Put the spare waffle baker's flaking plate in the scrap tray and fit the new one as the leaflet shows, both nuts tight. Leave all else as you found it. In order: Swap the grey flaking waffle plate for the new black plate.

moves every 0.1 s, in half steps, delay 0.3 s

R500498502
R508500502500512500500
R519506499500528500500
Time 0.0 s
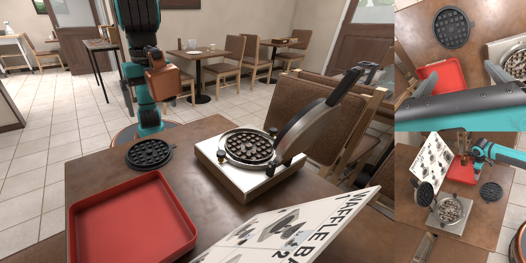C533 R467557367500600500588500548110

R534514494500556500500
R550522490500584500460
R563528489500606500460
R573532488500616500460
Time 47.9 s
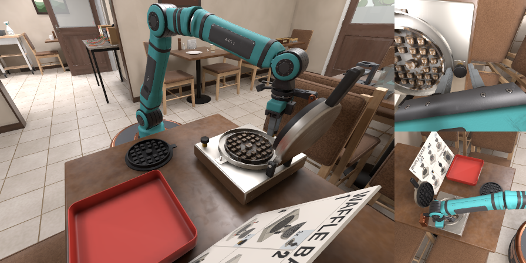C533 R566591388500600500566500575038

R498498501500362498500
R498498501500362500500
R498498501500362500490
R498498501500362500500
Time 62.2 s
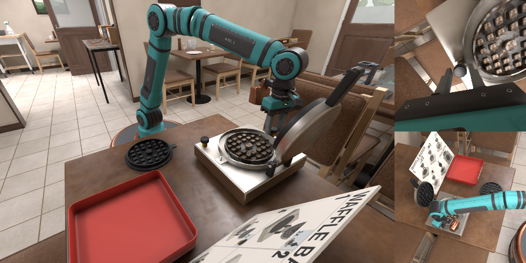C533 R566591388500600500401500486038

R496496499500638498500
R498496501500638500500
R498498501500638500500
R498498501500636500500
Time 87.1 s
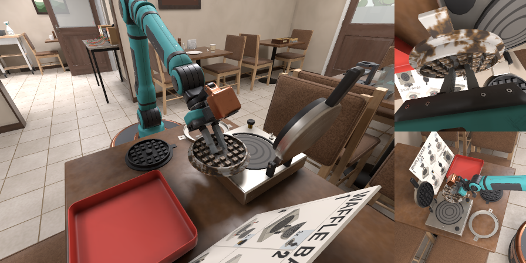C533 R509583348538570439585500553024

R385496423
R385496425
R385494423
R387496424
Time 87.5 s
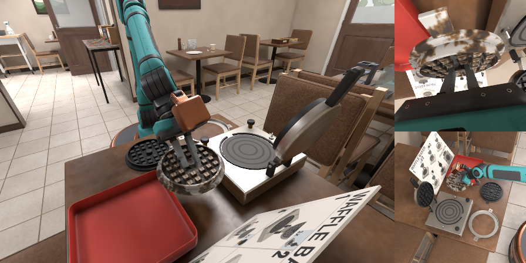C533 R489583334538570439585500553024

R391502427
R403524436
R422550449
R452562469
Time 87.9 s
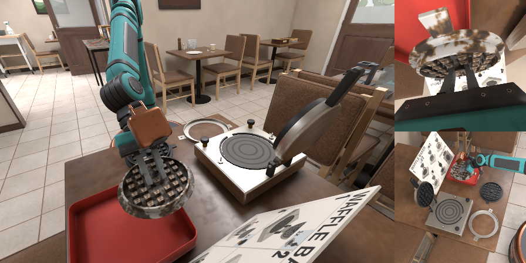C533 R467583319538570439585500553024

R478556488
R494534500
hold
hold
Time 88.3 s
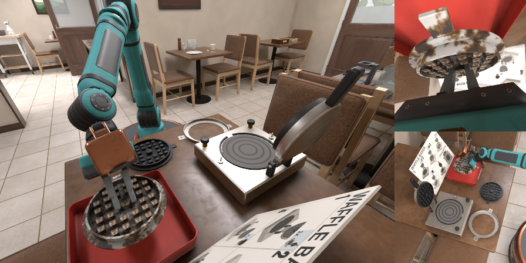C533 R456592312538570439585500553024

hold
hold
hold
R503492503
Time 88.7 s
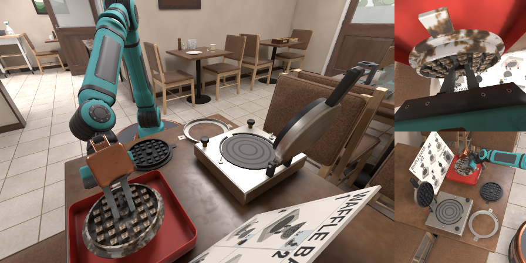C533 R456595312538570439585500553024

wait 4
R501512504
R500532506
R500550506
R500554506498498500500
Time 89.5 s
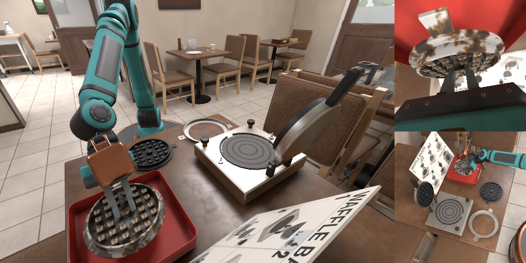C533 R456595312538570439585500553024

R499546506
R499536504500500500510
R499520504500500500507
hold
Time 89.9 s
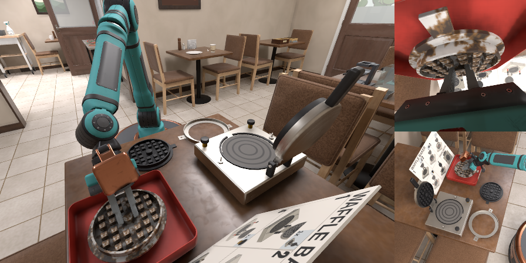C533 R457604312538569439585501553024

hold
hold
R501498502
hold
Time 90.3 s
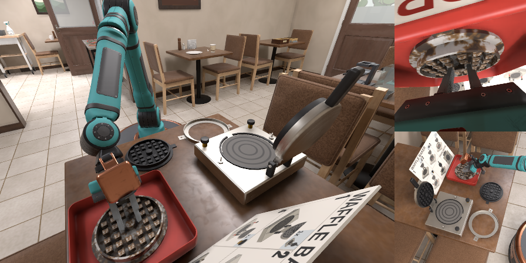C533 R456608312538569439585501553031

hold
R501484502
R501472502
R501456502
R500448506500502500500
R498446531500510500500
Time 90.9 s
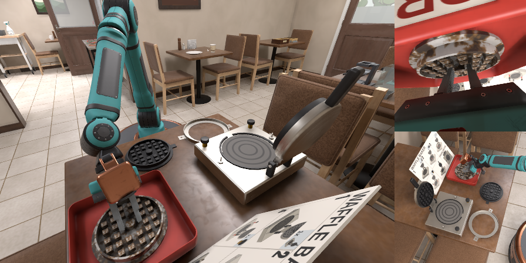C533 R456607312538569439585500553031

R495454559498522500500
R494468589498532500500
R494484604498536500500
R497496594498534500500
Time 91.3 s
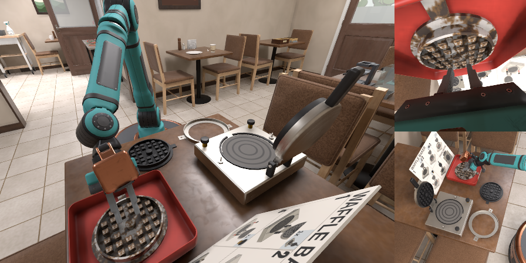C533 R456599315536569438586500551031

R497500578498528501500
R496502563498524501500
R496502557500520500500
R496500555500520500500
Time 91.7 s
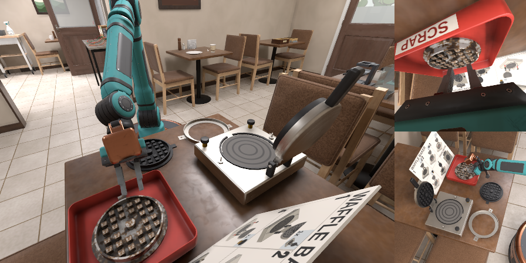C533 R455597331523568431595500532031

R496500555500520500500
R496498557498520500500
R496498557498520500500
R495500559500520500500
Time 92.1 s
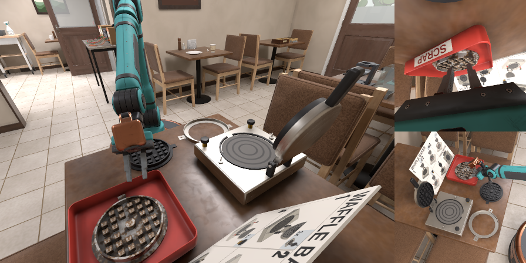C533 R455598341514568428598501520031

R493500568500524500500
R494500581498530500500
R492498595496534499500
R493500608496540499500
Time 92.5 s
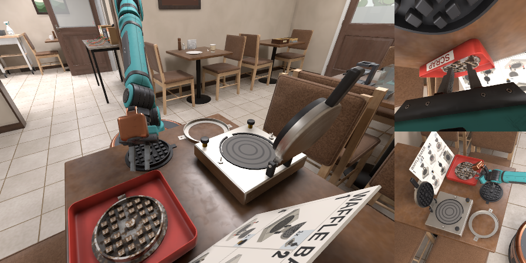C533 R454598351506568426600501508031

R491502615498542500500
R491502615498542500500
R492502603500536500500
R493502583500530500500
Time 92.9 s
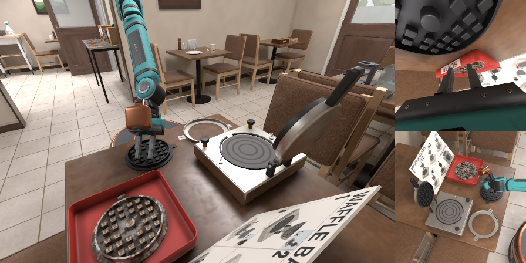C533 R453598367490566426599500487031

R496502557502520500500
R497500530
R499500512502504500500
hold
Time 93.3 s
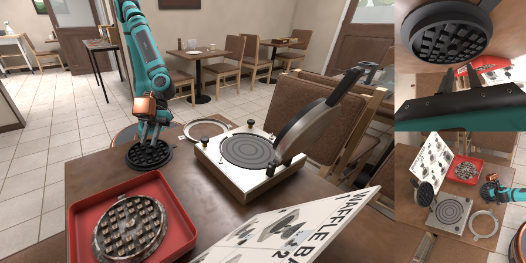C533 R452599384475565428594499467031

hold
hold
hold
hold
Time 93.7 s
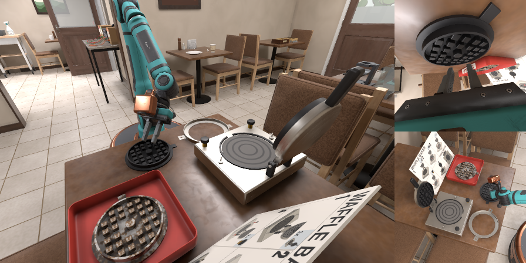C533 R452599387473566430593500464031

R498500501
hold
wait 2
R497510495
R494524490
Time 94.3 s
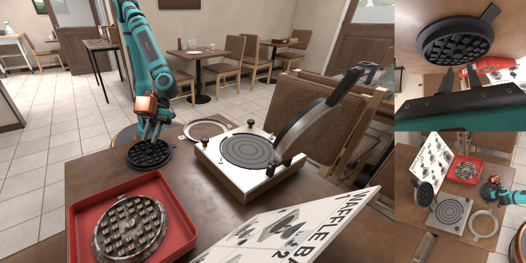C533 R452599387473566430593500464031

R492538483
R491544485
R494540490
R497530495
hold
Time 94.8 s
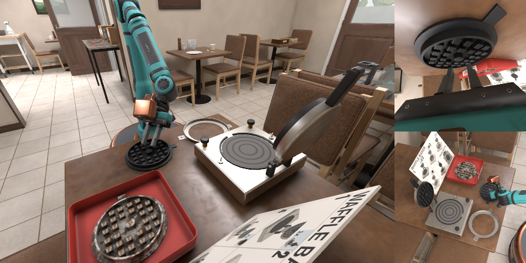C533 R451604385473566430593500464031

R500506502
hold
R500498502500502500470
hold
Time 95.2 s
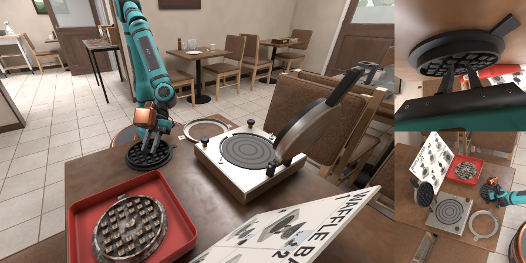C533 R450609383473566430593500464031

hold
hold
hold
hold
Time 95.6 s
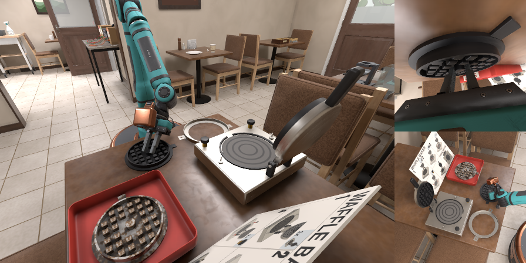C533 R450609384473566430593500464024

R500478502
R502454500
R511418499
R523390498498498500500
R543378494498492500500
R560384492498484500500
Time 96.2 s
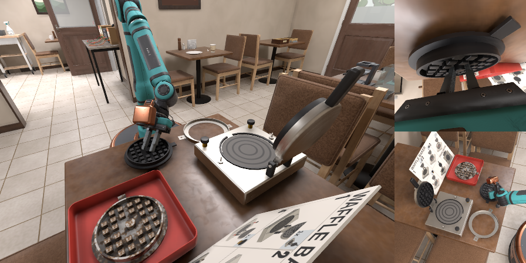C533 R451601383472566430593500463024

R575416488498472500500
R584450486498462500500
R588478485498456500500
R588490485498454500500
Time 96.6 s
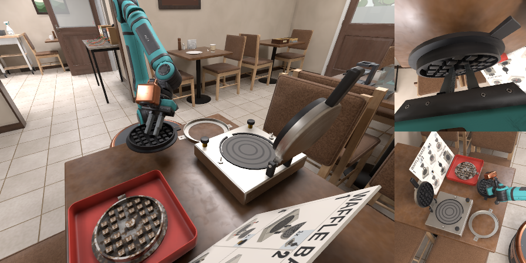C533 R460585382478566428596500471024

R588494487498454500500
R587496489498452500500
R587494489498452500500
R587494489498452500500
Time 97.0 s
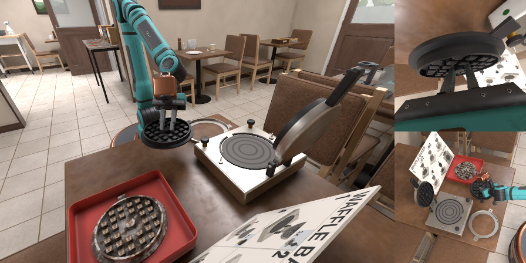C533 R476583379498566425600500497024

R587496489500452500500
R585498491500454500500
R579496491499456498500
R572494493499460498500
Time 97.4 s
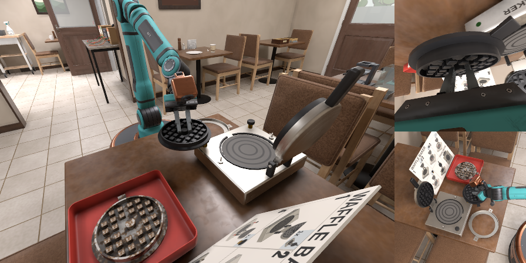C533 R491583377519566427597501526024

R567494494499462498500
R566494494498464500500
R566494494498464500500
R570496493498462500500
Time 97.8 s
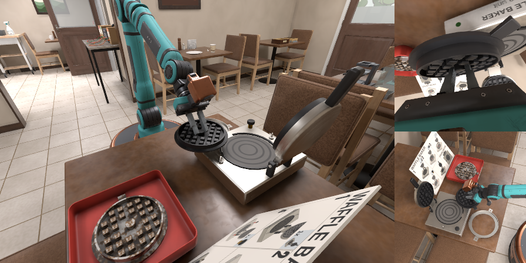C533 R504583375537566435587500549024

R574496494499460498500
R580496493499456498500
R582496494500454498500
R582494494500454498500
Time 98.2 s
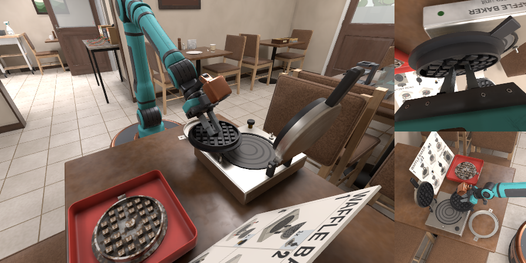C533 R517583374551566445574501568024

R582494494500454498500
R578504495499454498500
R573516496498458500500
R554530497500468500500
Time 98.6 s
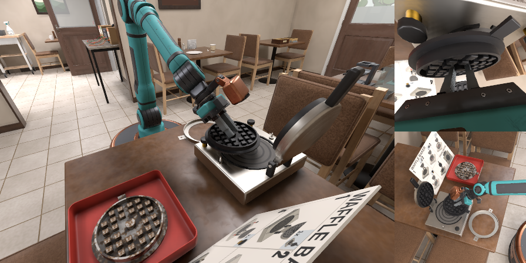C533 R531582372564566461552500585024

R531538500500482500500
R508534500
R500518502
hold
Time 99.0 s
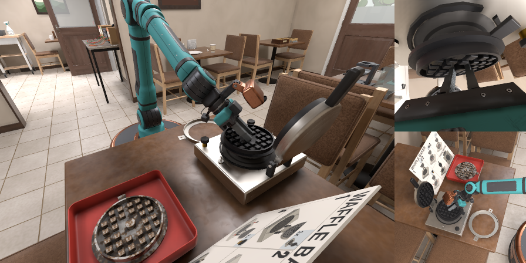C533 R542587371571566475534500594024

R498498501
hold
R498496501500500498500
R498494501
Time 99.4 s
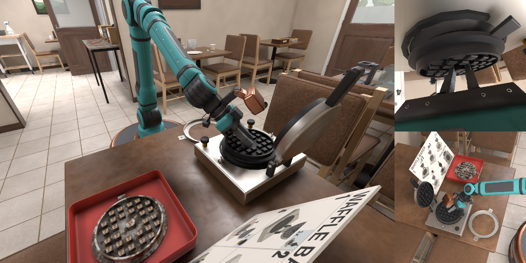C533 R542590372571566475533500594024

R498496501
R500500502500498498500
R500506500
R500510500
R498512501
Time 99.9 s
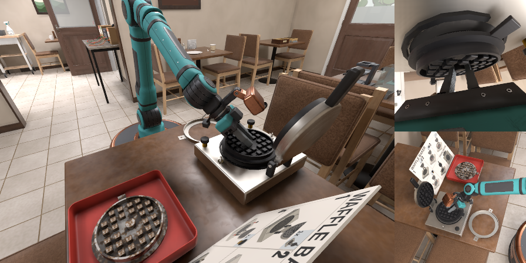C533 R542591372571566476533500594024

R498510501
R498508501
hold
hold
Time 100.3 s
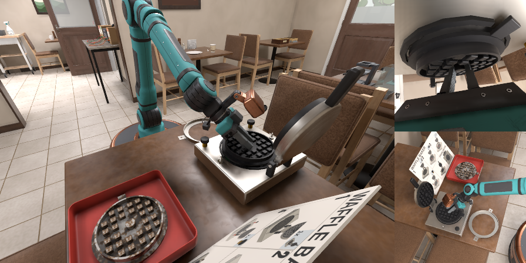C533 R542593371572566476532499595024

R498494501
hold
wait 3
R500498502500500500510
R500498502500500500507
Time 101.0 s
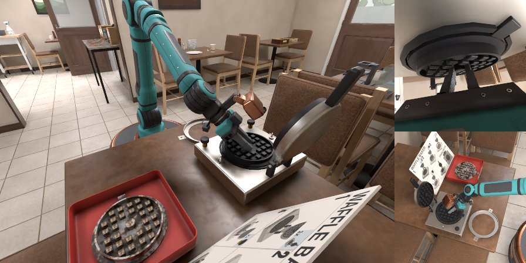C533 R542594371572565476532499595024

hold
hold
hold
hold
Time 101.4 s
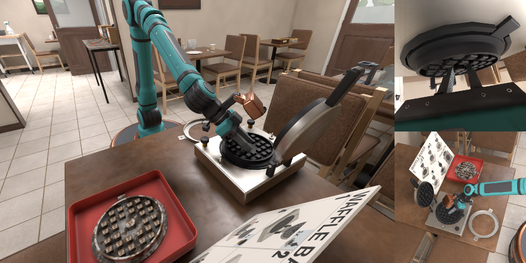C533 R542594371572566476532499595031

R498486501
R500474502
R498458508
R495450519500502500500
R485452550500506502500
R477462583497512503500
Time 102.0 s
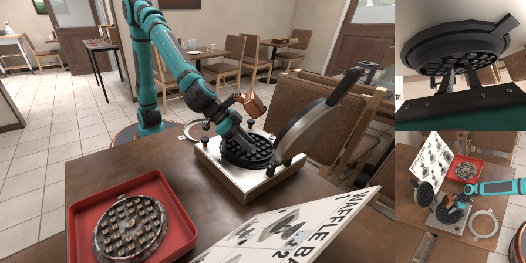C533 R542592371572566476532499595031

R470472610497516505500
R465480621495520505484
R464490625494520507500
R464496625494522507500
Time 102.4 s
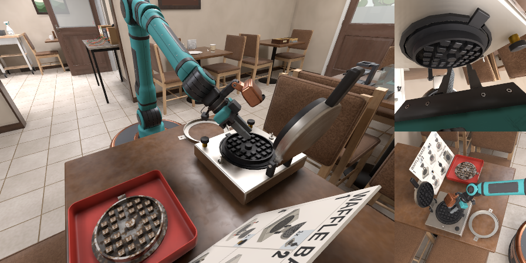C533 R540585381570566472536500593031

R467498622496520507500
R469496616497520505500
R471498608497518505500
R470500604497518505500
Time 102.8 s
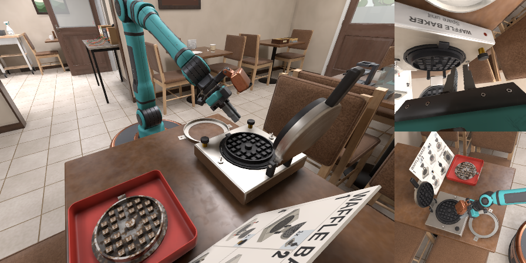C533 R534583402563568462548505588015

R471504600497516503500
R470520602497516503500
R470538602497514503500
R474562593499512504500
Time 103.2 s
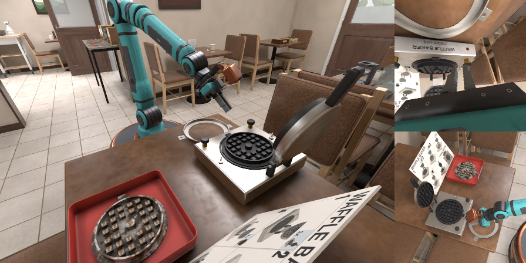C533 R529583421556569454557509582015

R480578578500508502500
R486576554
R491562537
R495536521
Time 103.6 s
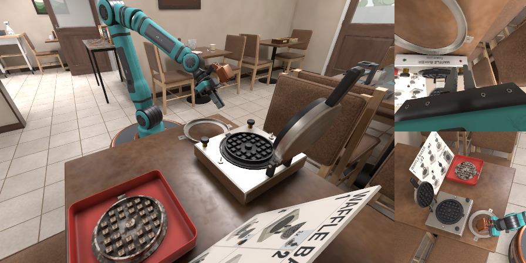C533 R524593440550569448564511576015

hold
hold
hold
hold
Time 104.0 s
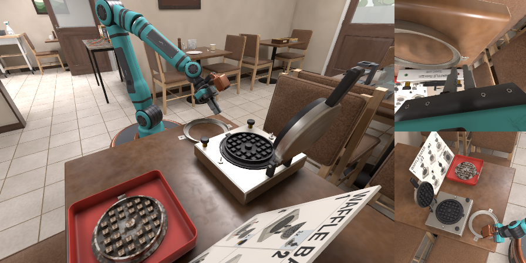C533 R523601444550569447564512576015

R503510495
R508524492
R511538488
R511542488
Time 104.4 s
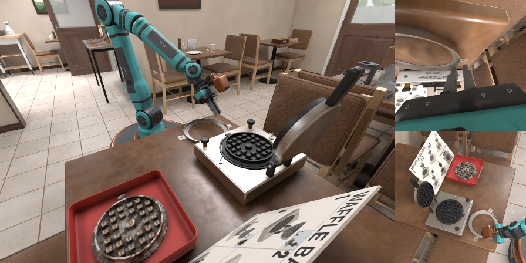C533 R523602444550569448564511576015

R506538491
R503528497
R500516500
hold
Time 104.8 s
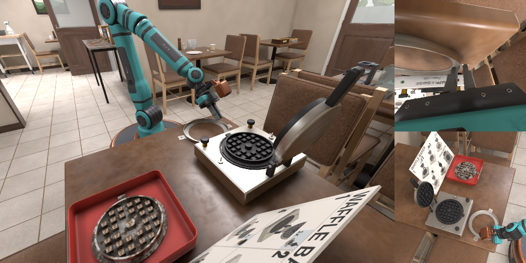C533 R525609442550569448564511576015

hold
R498498501500498500486
hold
hold
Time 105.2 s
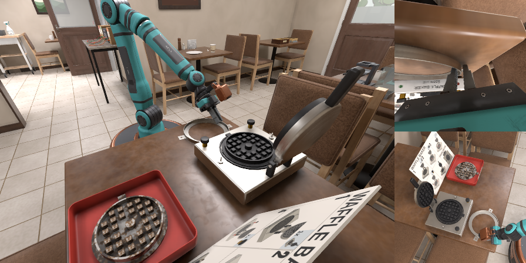C533 R525611442550569448564511576015

hold
hold
hold
R498486500
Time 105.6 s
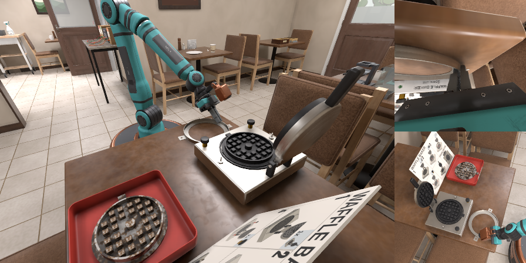C533 R525611442551569448564510576004

R498472500
R498452500
R498436501
R498416501496500501500
R500402500
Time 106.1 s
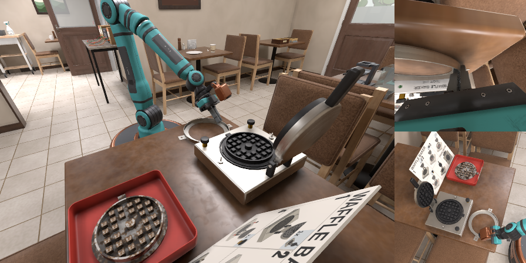C533 R525609442551570449564510577004

R504392493
R512396478498498501500
R529420450498494501500
R547450421498492501500
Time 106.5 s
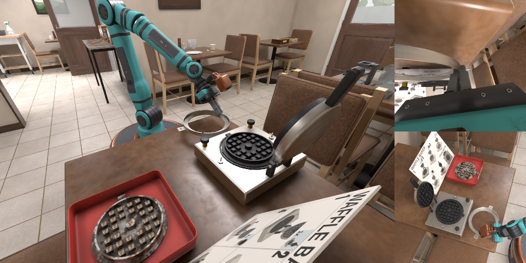C533 R526593442550569448564511576004

R558478401496490501500
R562490392496490501500
R562494392496490501500
R562494392496490501500
